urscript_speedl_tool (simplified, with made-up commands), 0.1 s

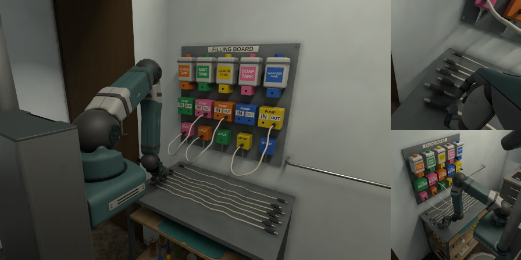R -175 567 966, -29 93 24, 64 1 77, 6, tips 18 32 106, 18 62 108, 6 44 74. Base. Camera 591, 1 28 96, 100 -3 0

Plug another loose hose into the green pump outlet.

speedl(in_tool([-0.013, -0.005, 0.080, 0.00, 0.00, 0.00]), a=5)
rq_move(240)
set_thumb([0.000, 0.000, 0.000])
set_index([0.000, 0.000, 0.000])
set_middle([0.000, 0.000, 0.000])
set_base([0.000, 0.000, 0.00])
